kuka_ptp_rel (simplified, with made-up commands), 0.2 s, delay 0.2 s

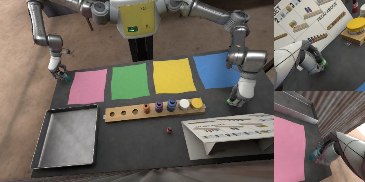R joints 71 129 -92 126 -115 44 -115, 365 -563 63, 0 0 -100, 82 -57 0, 27, tips 15 28 135, 26 72 136, 6 71 136, -11 43 71. L joints 38 70 -31 100 66 -63 21, 686 448 46, 0 0 -100, -98 21 0, 16, tips 16 -33 134, 25 -68 135, 6 -61 134, -11 -46 60. Torso joints 637. Base. Camera 964 -6 759, -50 -7 -86, 7 99 -12

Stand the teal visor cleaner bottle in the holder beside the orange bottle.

R: GRIP(9.9)
R: SET_thumb({thumb_x 0.5, thumb_y 8.7, thumb_z -2.2})
R: SET_index({index_x -0.7, index_y -2.3, index_z -1.1})
R: SET_middle({middle_x -0.1, middle_y -5.2, middle_z -1.7})
R: SET_ring({ring_x 0.0, ring_y 0.0, ring_z -1.5})
L: GRIP(0.8)
